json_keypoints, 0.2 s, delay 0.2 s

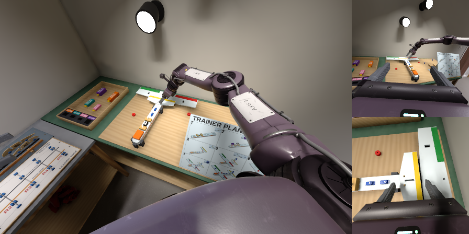R 752 -162 106, 35 41 -84, 77 -64 0, 80. L 449 398 328, 48 -88 -7, -87 -48 10, 110. Base. Head -20 50. Camera 128 -25 660, 59 -22 -77, -35 -94 0
{"right": {"points": [709.9, -211.5, 207.1, 713.5, -129.8, 106.0, 790.1, -194.0, 106.3]}, "left": {"points": [391.6, 503.4, 336.0, 392.0, 366.9, 334.5, 505.2, 429.3, 320.8]}, "base": [0.0, 0.0, 0.000], "head": [-0.356, 0.879]}

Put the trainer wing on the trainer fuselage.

{"right": {"points": [709.3, -212.0, 214.9, 712.8, -130.3, 113.8, 789.4, -194.5, 114.0]}, "left": {"points": [391.7, 503.5, 335.8, 392.2, 367.1, 334.3, 505.4, 429.6, 320.6]}, "base": [0.1, 0.1, 0.000]}
